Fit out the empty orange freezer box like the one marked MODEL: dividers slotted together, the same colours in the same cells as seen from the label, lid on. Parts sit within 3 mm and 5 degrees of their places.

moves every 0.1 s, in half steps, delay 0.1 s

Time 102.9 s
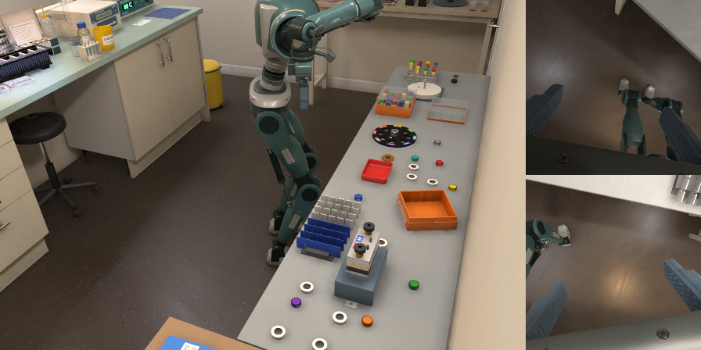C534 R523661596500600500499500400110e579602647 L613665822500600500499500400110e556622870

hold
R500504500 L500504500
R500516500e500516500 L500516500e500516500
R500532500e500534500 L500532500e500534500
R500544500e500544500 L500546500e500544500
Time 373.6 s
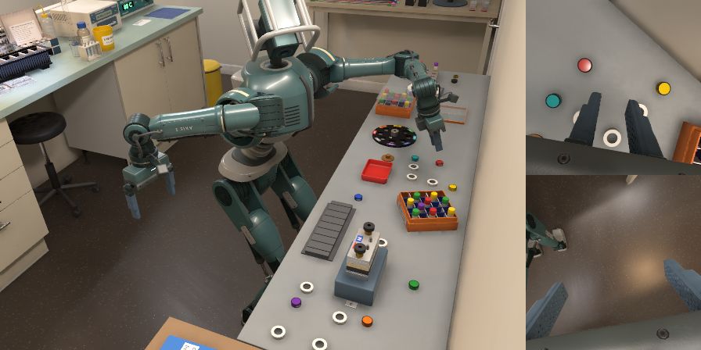C534 R420685499500600500441500420110e496627508 L633703591532595500504499400029e620661666

L531500601501496501500
L531502601503496500500
L533500599
L533500599500496500500
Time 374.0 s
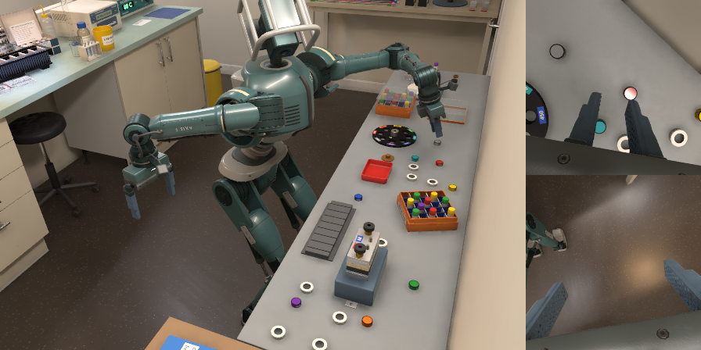C534 R420685499500600500441500420110e496627508 L640703614532595502506500400029e617661687

L531500601
L531500601
L530500600500498500500
L530500600500496500500
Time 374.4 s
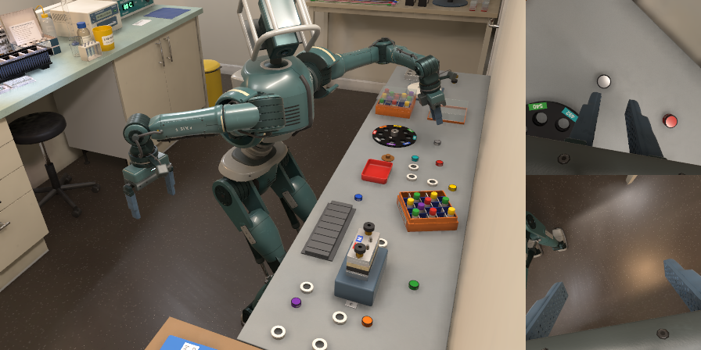C534 R420685499500600500441500420110e496627508 L647703636532595502507499400029e608663706

L531500601
L533500599501496499500
L531500601
L531500601501496501500
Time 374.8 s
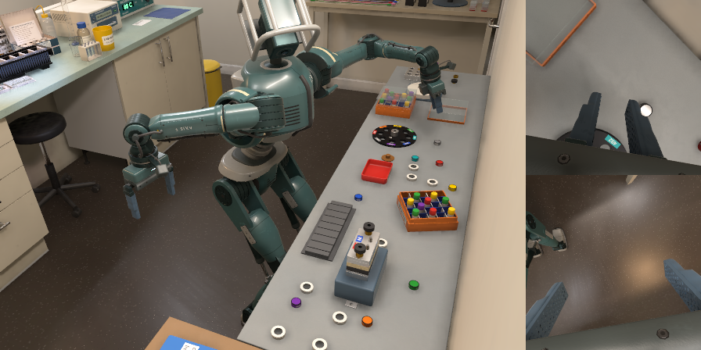C534 R420685499500600500441500420110e496627508 L654703658532595503510499401029e597663720

L531500601
L533500599500498500500
L533500599e468504525
L531498601501496499500e474506519
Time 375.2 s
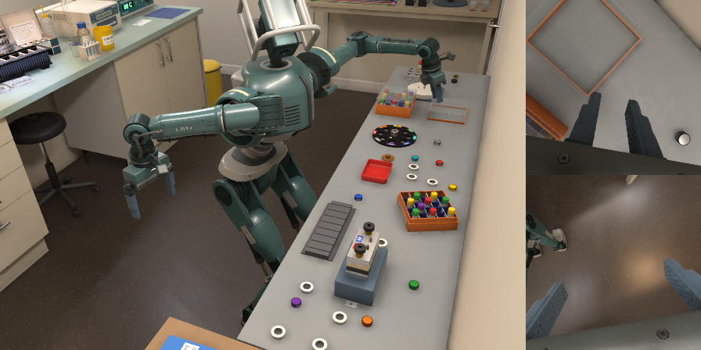C534 R420685499500600500441500420110e496627508 L661703681532595504512500401029e588662728

L531498601e479502516
L531500601500496500500e486500512
L531500601e489502506
L531500601501498499500
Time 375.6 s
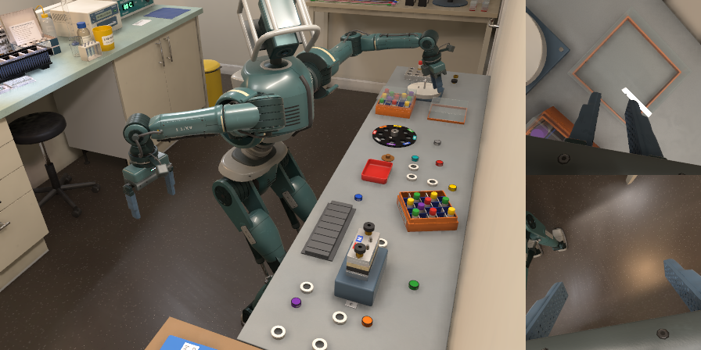C534 R420685499500600500441500420110e496627508 L668703703532595504514500401029e583663731

L533498599501496499500
L530500594
L528500584
L522500564501498499500
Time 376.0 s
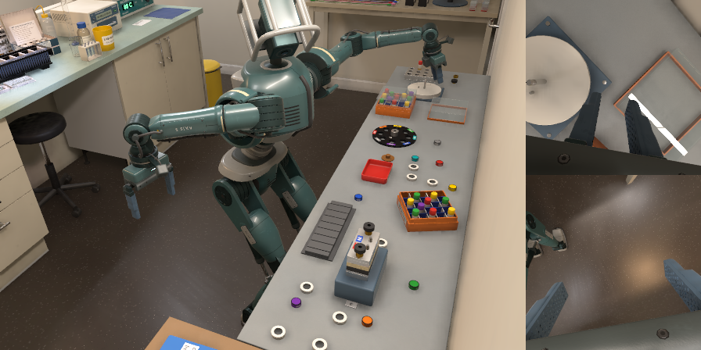C534 R420685499500600500441500420110e496627508 L675703725532595505516500401029e583663731

L514500541
L508498521
L503498508
hold
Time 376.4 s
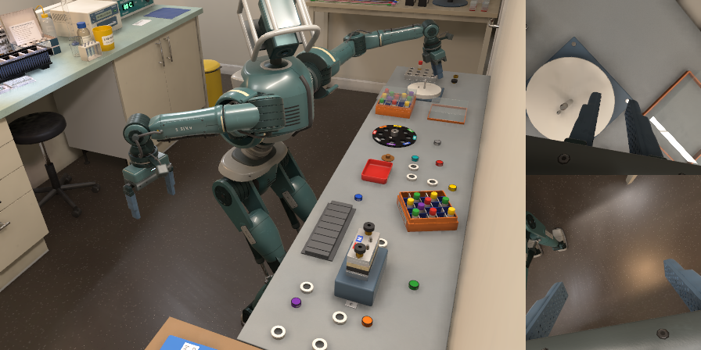C534 R420685499500600500441500420110e496627508 L678703735532595505517500401029e586663729

hold
hold
B500503502
B500508504
B500514507
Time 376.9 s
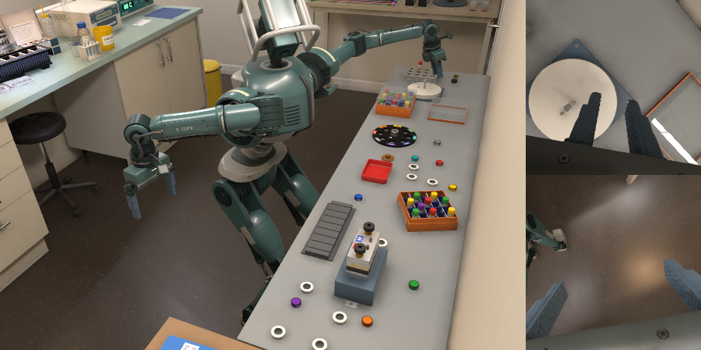C534 R421685500500600500441500419110e496627508 L678703737532594506518500402029e586663729

B500519510
B499523512
B499527514
B499531516
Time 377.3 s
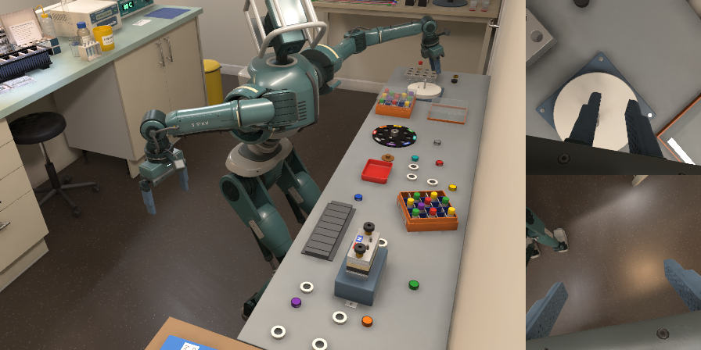C534 R430685504500600500443500418110e504627515 L679703750532595507521500402029e588663738

B499534518
B499535518
B499535518
B499535519
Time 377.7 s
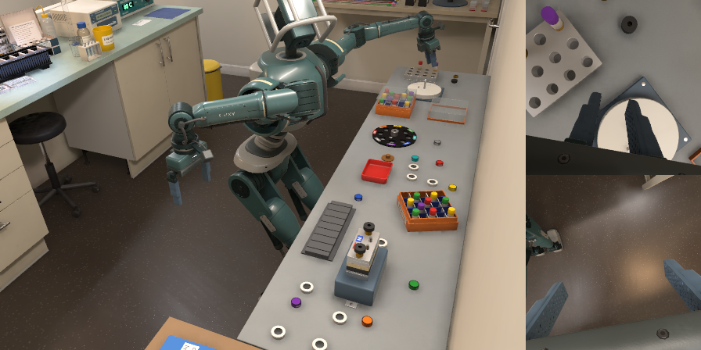C534 R446685513500600500448500415110e518627527 L681703772531595509526500403029e590663755

B499535519
B499533517
B499530515
B500527514
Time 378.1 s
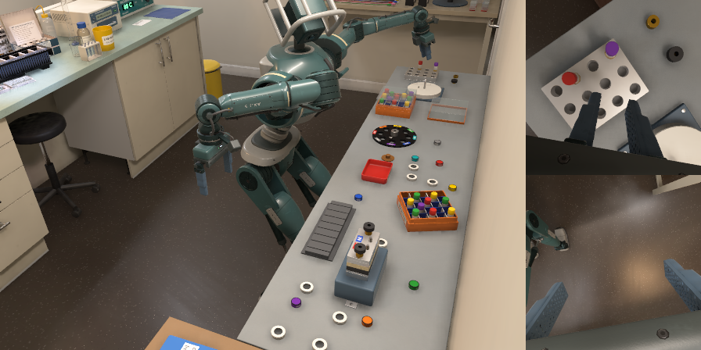C534 R460685523500600500453500412110e532627541 L681703794531595510531500405029e591663772

B500522512
B500518510
B500513507
B500507504
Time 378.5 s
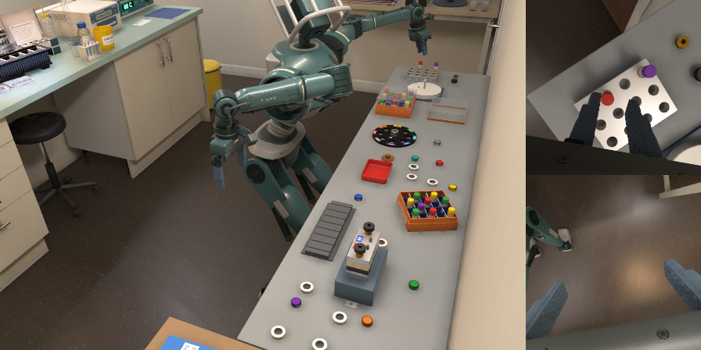C534 R470685529500600500456500410110e542627550 L681703808531595511534500406029e592663784

hold
hold
hold
hold
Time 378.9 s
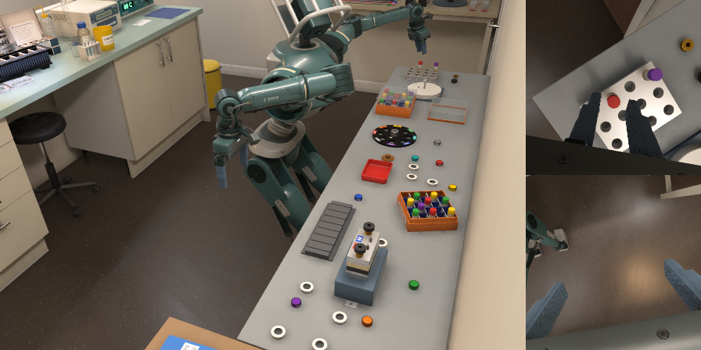C534 R470685530500600500456500410110e543627552 L681703809531594512535500406029e592663786

L500506500
L500512497
L500520497
L498530496
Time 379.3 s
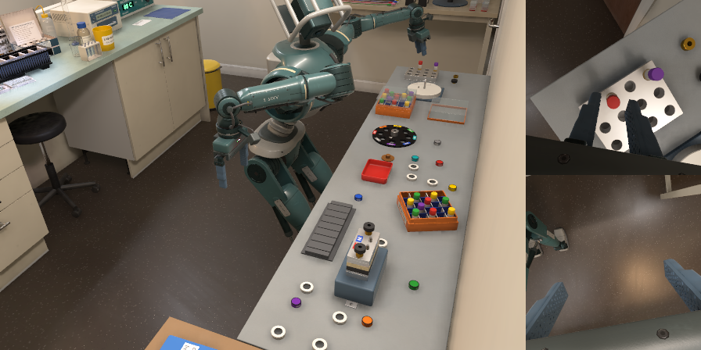C534 R470685530500600500456500410110e543627552 L681705809531595512535500406029e591663786

L498536496
L500538497
L500536497
L499530499
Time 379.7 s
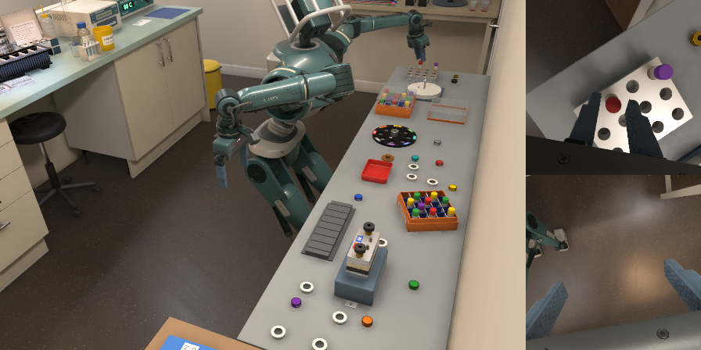C534 R470685530500600500456500410110e543627552 L681713808531595512535500406029e590663786

L499518501
L500510500
L500506500
hold
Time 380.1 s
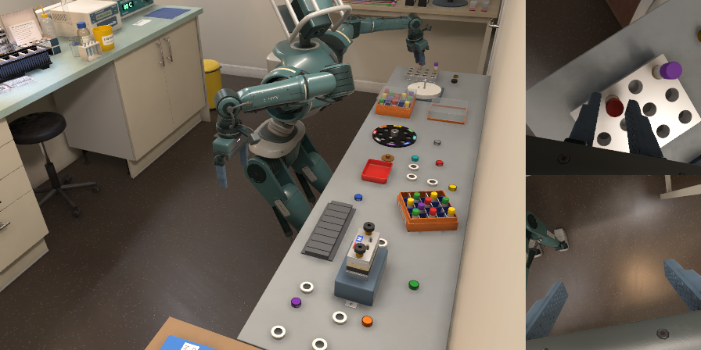C534 R470685530500600500456500410110e543627552 L681717808531595512535500406029e590663786

hold
L500500500500500500485
hold
hold
hold
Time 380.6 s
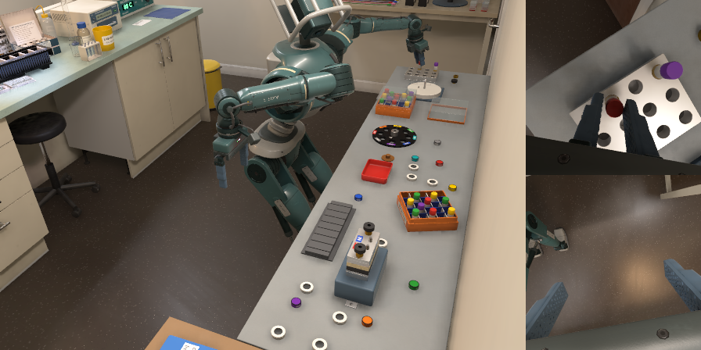C534 R470685530500600500456500410110e543627552 L681717808531595512535500406020e590663786

L500498500500500500495
L500490500
L500478500
L500460500
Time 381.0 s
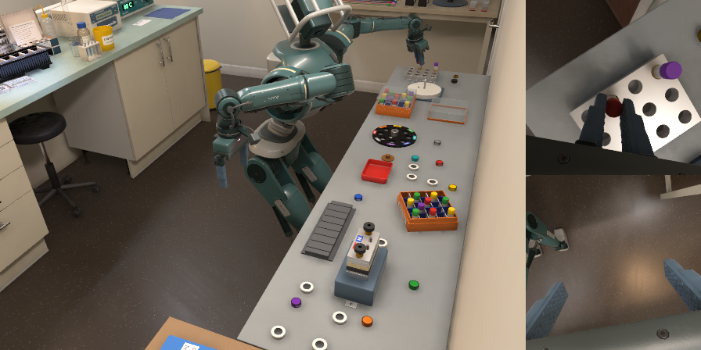C534 R470685530500600500456500410110e543627552 L681716808531595512535500406017e590663786

L500442500
L500426500
L500420494
L496430477
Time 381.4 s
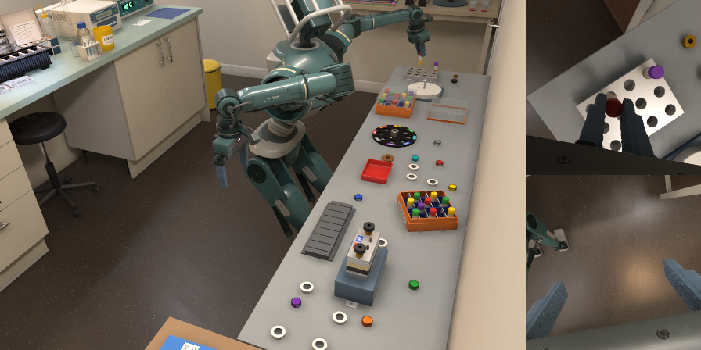C534 R470685530500600500456500410110e543627552 L680704808531594511535500406017e591662786

L492446459500502500500
L485468437
L479486417500502500500
L477496402500504500500
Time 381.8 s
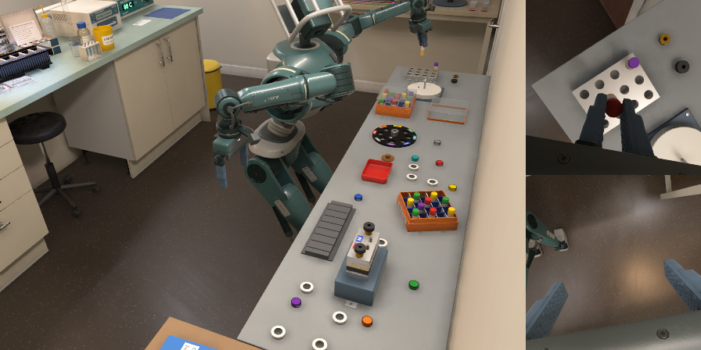C534 R470685530500600500456500410110e543627552 L679692799531594511534500406017e590662786

L476500397e487506507
L476502395499502501500
L476502395499504501500
L476502395
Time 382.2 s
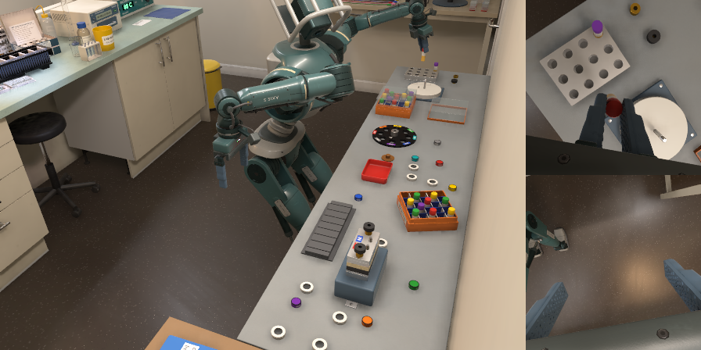C534 R470685530500600500456500410110e543627552 L674691777532594511532501405017e587663788

L474502393499504501500
L476502395
L476500395499504501500
L476500395
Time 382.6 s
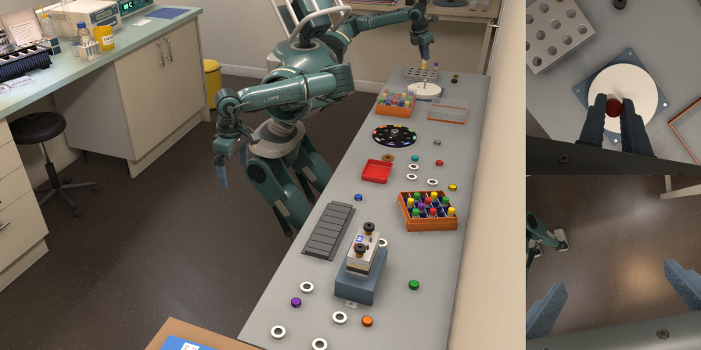C534 R470685530500600500456500410110e543627552 L668691754531594510530501405017e590662786

L476500395500502500500
L477502396500504500500
L476500397
L476500397499502501500e561494459
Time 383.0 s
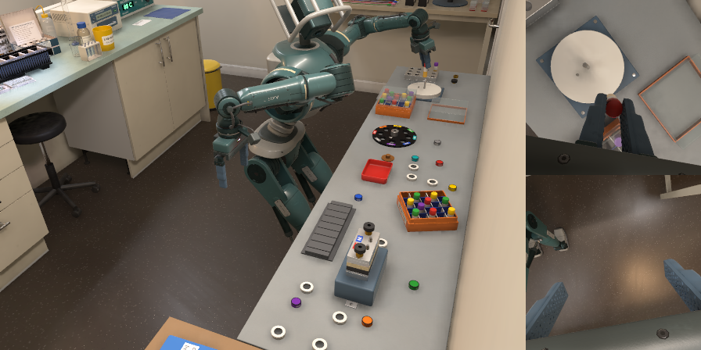C534 R470685530500600500456500410110e543627552 L663691731532594510527501404017e600662781

Re499494499 L477500396499504501500e565490451
L477500396500504500500e565492443
L476502397e566494436
L476500395500504500500
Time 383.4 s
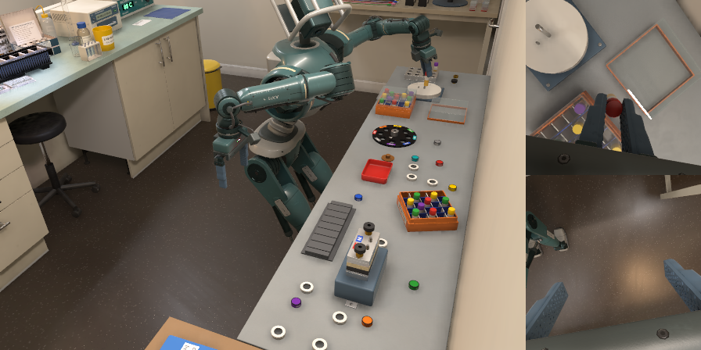C534 R470685530500600500456500410110e543627552 L658691708532594509525500403017e615661771

L476500395
L477500396499502501500e554482416
L476500397499504501500e543462417
L476500397e536456413
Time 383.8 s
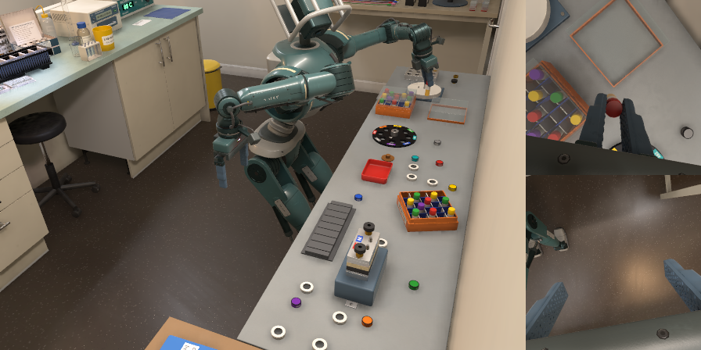C534 R471685530500600500456500410110e543627552 L652691685531595508524501403017e628659753

L476500395499504499500e528452409
L477500396e524466402
L477500396500504500500e520480398
L477500396e512486396
